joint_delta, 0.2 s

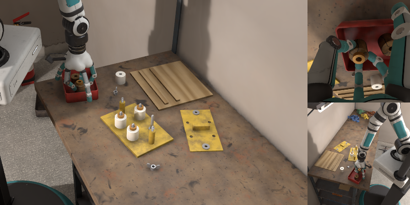R joints -47 27 141 1 12 -7, 277 236 52, 0 0 -100, 60 80 0, 33, tips 0 -23 146, 89 -29 145, 14 20 147, -15 21 146, -89 -29 145. Torso joints 749. Base. Camera 583 -946 948, -2 78 -62, 100 7 7

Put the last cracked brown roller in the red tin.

R499525493497484493485t500520489i500500500m489484490r512485490l500500500 B500500500
